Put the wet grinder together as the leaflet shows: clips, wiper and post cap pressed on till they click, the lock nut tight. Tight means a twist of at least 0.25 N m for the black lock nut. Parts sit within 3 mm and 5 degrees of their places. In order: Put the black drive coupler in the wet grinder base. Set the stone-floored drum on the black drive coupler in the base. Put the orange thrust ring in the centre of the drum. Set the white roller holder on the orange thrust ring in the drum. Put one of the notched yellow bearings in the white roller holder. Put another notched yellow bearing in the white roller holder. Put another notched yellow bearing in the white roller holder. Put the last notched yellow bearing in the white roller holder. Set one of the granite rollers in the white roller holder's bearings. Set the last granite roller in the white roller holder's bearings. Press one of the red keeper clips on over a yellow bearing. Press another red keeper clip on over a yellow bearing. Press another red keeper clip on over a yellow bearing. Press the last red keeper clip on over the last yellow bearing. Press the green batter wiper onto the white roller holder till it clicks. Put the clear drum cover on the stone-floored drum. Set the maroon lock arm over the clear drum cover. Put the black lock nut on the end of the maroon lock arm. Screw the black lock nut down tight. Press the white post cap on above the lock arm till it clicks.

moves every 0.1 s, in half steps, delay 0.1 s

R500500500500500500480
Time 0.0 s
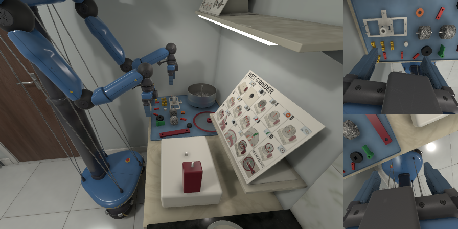C537 R468629431500600500485500401094e394595411 L498629526500600500485500401094e421591516

R494514503500494500500 L501500488
R485534508500486500500 L503502470
R471560511500470500500 L504504449
R461582514500448500500 L505504433
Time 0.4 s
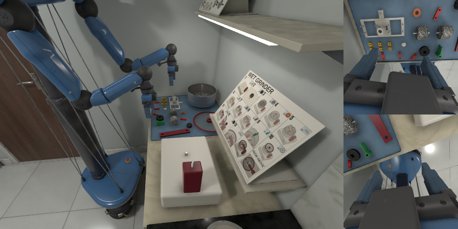C537 R466634433500600500493500400079e392596411 L498629522500600500485500401094e421591515

R455592515500432500500 L501504423
R455594515502424500500 L499506416
R455594515502424500500 L497508416
R455592513500428500500 L493506422
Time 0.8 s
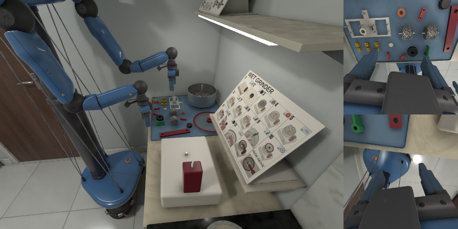C537 R456655436500600500545500411074e382598409 L499631504500600501485501401094e421591509

R461580510500442500500 L492504432
R471562507502464498500 L494504448
R481538506502482498500 L496502468
R492514503500494500500 L497500488
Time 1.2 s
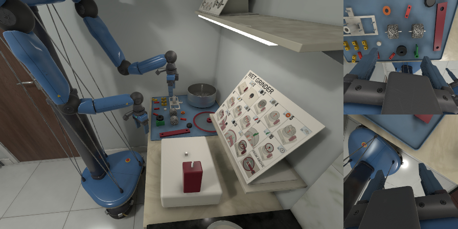C537 R448672438500600500575500434074e376599408 L497632491500600501485501401094e421591504

hold
hold
hold
L500500500
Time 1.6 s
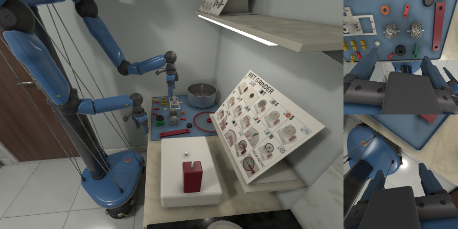C537 R448672438500600500576500435074e376599407 L497632490500600500485500401094e421592504

B501501501
B505506507
R500500500 B511516517
B518527527
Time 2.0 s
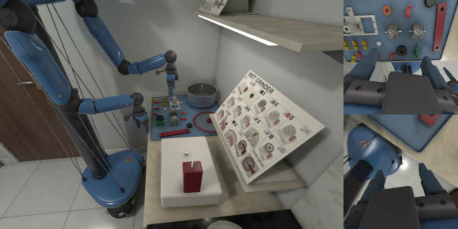C537 R449672441500600500577500436074e377599408 L498631493500600501487501401094e421592506

B524534534
B528539539
B528541542
B527539540
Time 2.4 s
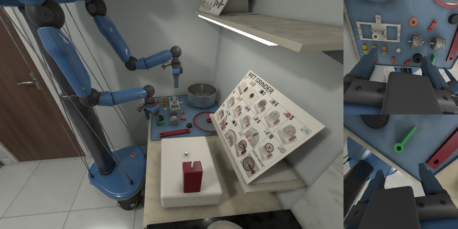C537 R465672466500600500583500444074e394599424 L507632524500600500498500400094e428592525

B523533534
B518526527
B511516518
hold
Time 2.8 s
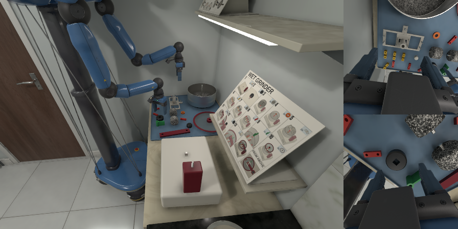C537 R475672490500600499588500453074e410599442 L511632551500600500508500400094e433591546

hold
hold
hold
hold
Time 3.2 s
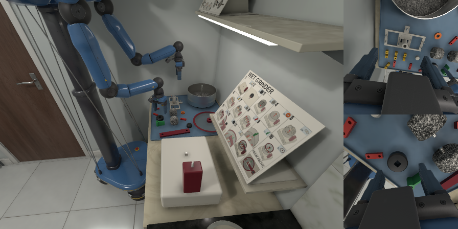C537 R475672490500600500588500453074e411599444 L511632551500600500508500400094e433592548

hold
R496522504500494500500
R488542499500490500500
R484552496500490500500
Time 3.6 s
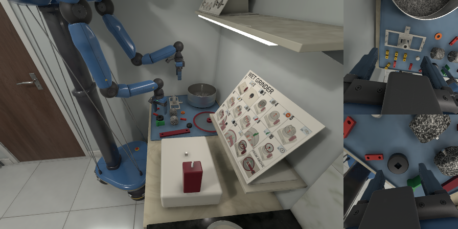C537 R474676491500600500590500456074e411599444 L511632552500600500508500400094e433592548

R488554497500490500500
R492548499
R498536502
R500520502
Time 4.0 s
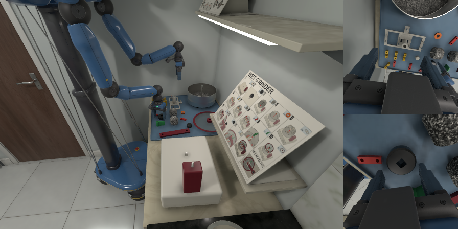C537 R472686490500600500592500461074e413599445 L511632551500600500508500400094e433592548

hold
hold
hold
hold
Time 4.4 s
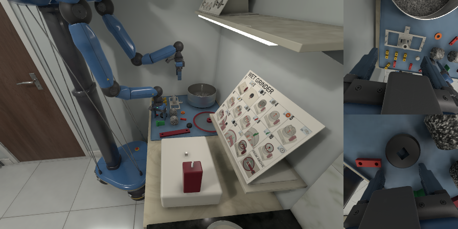C537 R472689490500600500592500461074e414599445 L511632552500600500508500400094e433592548

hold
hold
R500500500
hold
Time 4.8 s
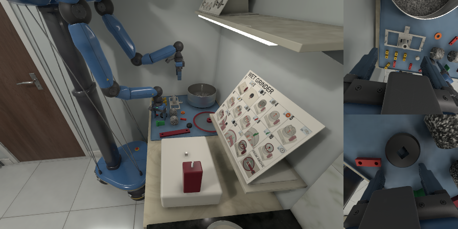C537 R472689490500600500592500461074e413599445 L511632552500600500508500400094e433592548

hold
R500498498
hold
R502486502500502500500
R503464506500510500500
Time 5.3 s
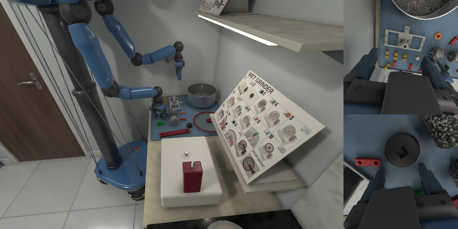C537 R472688490500600500592500461074e413599445 L511632552500600500508500400094e433592548

R507456511500526500500
R510464515500546500500
R514476518500564500500
R516486518500576500500
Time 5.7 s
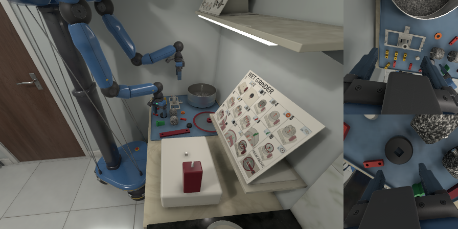C537 R473680492500600500582500443074e413599445 L511632552500600500508500400094e433592548

R516494520500580500500
R514498520500578500500
R514498520500566498500
R512498518500552498500
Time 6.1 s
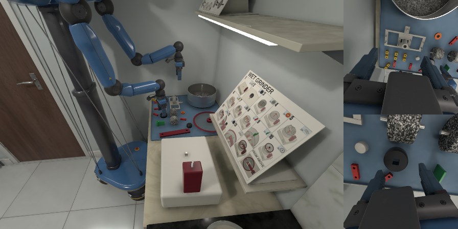C537 R477679496500600500536500407074e417598448 L511632552500600500508500400094e433592548

R509498513500534500500
hold
hold
R500500500502500500500
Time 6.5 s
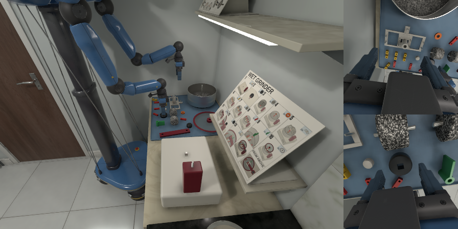C537 R479678499500600500509500400074e419598451 L511632552500600500508500400094e433592548

hold
hold
R498522500498502500500
R498544500
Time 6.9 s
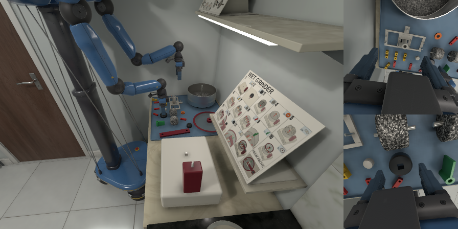C537 R479678499500600500509500400074e419598450 L511632552500600500508500400094e433592548

R500544500
R500536500
R500520500
hold
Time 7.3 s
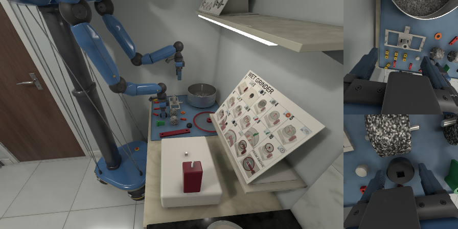C537 R479687499500600499508499400074e422597453 L511632552500600500508500400094e433592548

hold
R500500500500500500460
R500500500500500500460
R500498500500500500460
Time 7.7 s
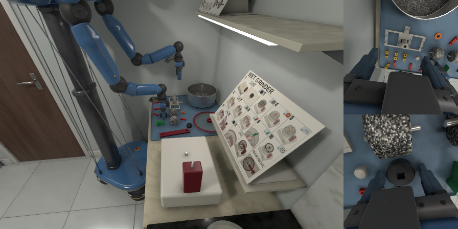C537 R479689499500600500508499400074e422597453 L511632552500600500508500400094e433592548

hold
hold
R500500500500500500460
R500500500500500500490
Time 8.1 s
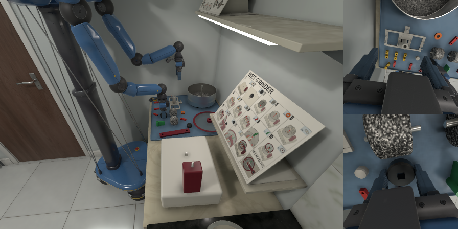C537 R479688499500600500508499400057e422597453 L511632552500600500508500400094e433592548

R500500500500500500490
R500496500502500500490
R500476498
R504450496
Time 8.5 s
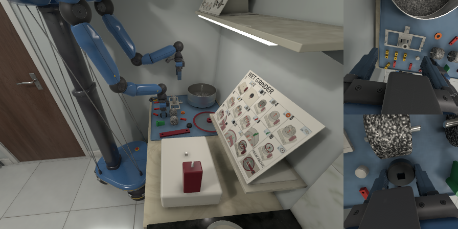C537 R479687499500600500508500400057e422597453 L511632552500600500508500400094e433592548

R511426493
R520416484
R540426470
R558446454
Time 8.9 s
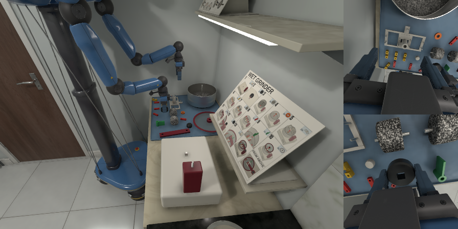C537 R482673497501600501508501400057e419598450 L511632552500600500508500400094e433592548

R570464440498502500500
R575478430498502500500
R571484424
R566484421
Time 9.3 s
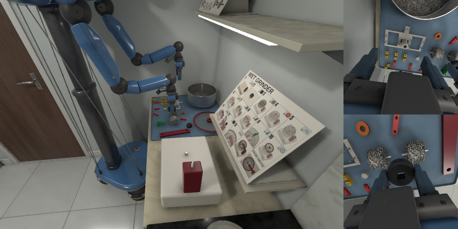C537 R498664482500600500508500400057e425597449 L511632552500600500508500400094e433592548

R560484417
R557486412498502500500
R551486411
R545484409
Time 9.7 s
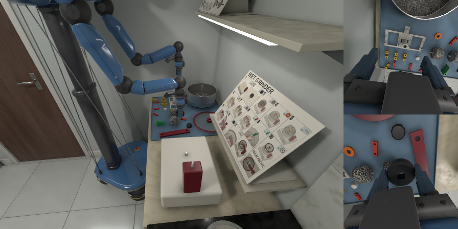C537 R511661463500600500507500400057e433595446 L511632552500600500508500400094e433592548

R541484406
R536486404
R532484401498502498500
R526484400
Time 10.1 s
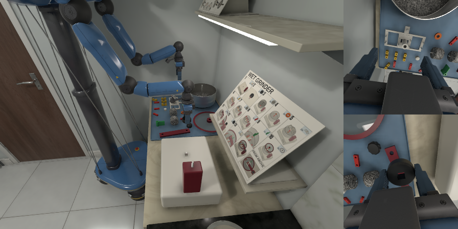C537 R520658442500600500506500400057e440592441 L511632552500600500508500400094e433592548

R520484400
R516486399
R510486398
R506484396500502500500
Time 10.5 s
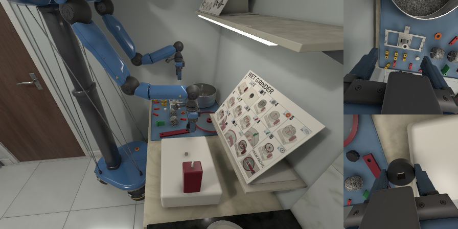C537 R525655419501600500506500400057e445590433 L511632552500600500508500400094e433592548

R500484397
R496484399
R490486400
R487484404
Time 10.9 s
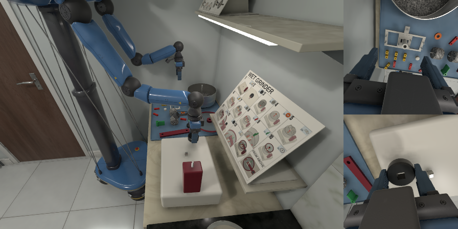C537 R525651396501600500505500400057e449587424 L511632552500600500508500400094e433592548

R485488420
R489490442
R494494469
hold
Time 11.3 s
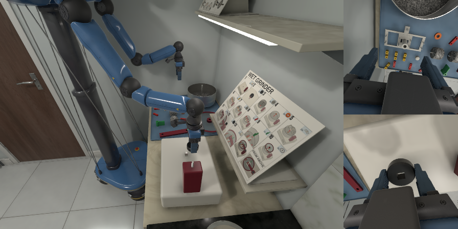C537 R522649381501600500505500400057e450584416 L511632552500600500508500400094e433592548

hold
hold
hold
R482510500
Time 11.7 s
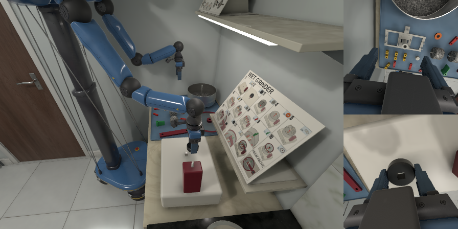C537 R522649380500600500505500400057e450584416 L511632552500600500508500400094e433592548

R466522500
R464530500500502500500
R472530499
R484522500
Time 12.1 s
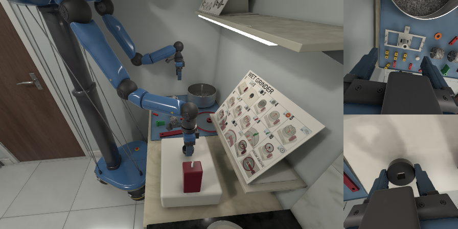C537 R515654380500600500504500400057e446587417 L511632552500600500508500400094e433592548

R496514500
R500514500
R500518500
R500522500
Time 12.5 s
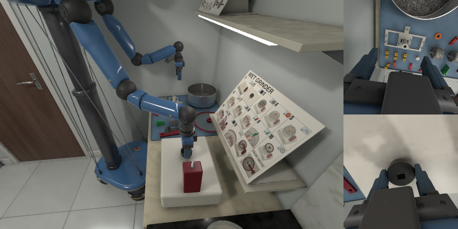C537 R514658380500600500504500400057e444588417 L511632552500600500508500400094e433592548

R498524500
R500514500
hold
hold
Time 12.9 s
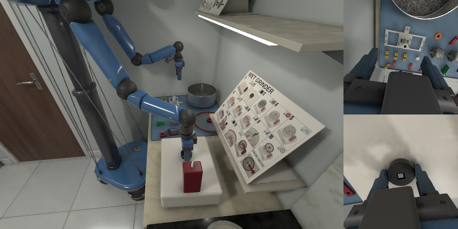C537 R514662380500600499504499400057e445587417 L511632552500600500508500400094e433591548

hold
R500506502500500500513
hold
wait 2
R500504500
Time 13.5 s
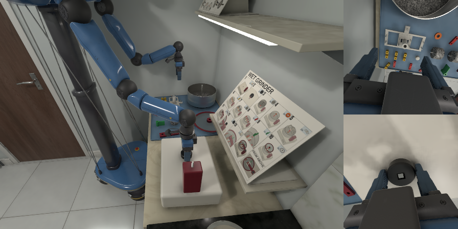C537 R514662380500600500504500400068e445587417 L511632552500600500508500400094e433592548

hold
hold
hold
hold
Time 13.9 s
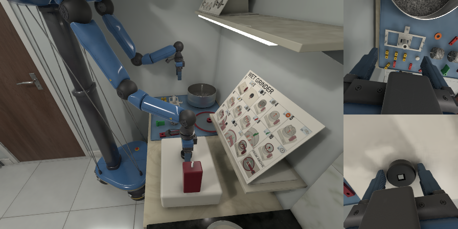C537 R514663380500600499504499400070e445587417 L511632552500600500508500400094e433592548

R501474506 L506496503500500500460
R504450515 L512492503500500498460
R512438536500498498500 L515488506500498496460
R519438559500498496500 L519484510500498496500
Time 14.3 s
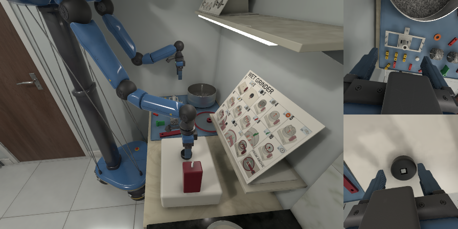C537 R515655382501600499504499400070e444588418 L513631552501600500508500400094e434591548

R525446579500498496500 L523482513501498494460
R529456592501496494500 L525482513501496494460
R531464596501496492500 L529478513501496492472
R533466597501496492500 L531476514501496490500
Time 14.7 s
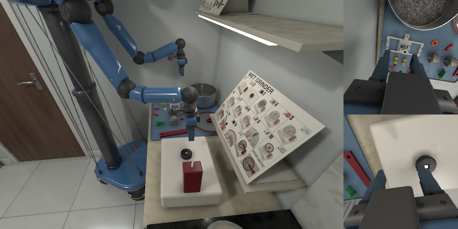C537 R521644400505600499507499400070e443590425 L518627555505600501511500401037e438589549

R533466595501494490500 L533476514501494488500
R533464595503494490500 L532474516502494486500
R533464597503494490500 L530474516502494486500
R535464597501494488500 L530476516501494488500
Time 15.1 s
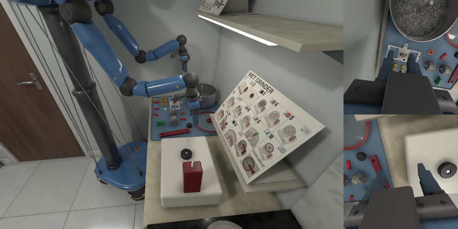C537 R529636422513599501511499401070e443591432 L525621558514599502515500401030e441588550

R535464595502492486500 L530478516501494488500
R537464595504492486500 L530478518504494486500
R537464595503494488500 L528478517504494486500
R539464593503494488500 L528476515501494488500
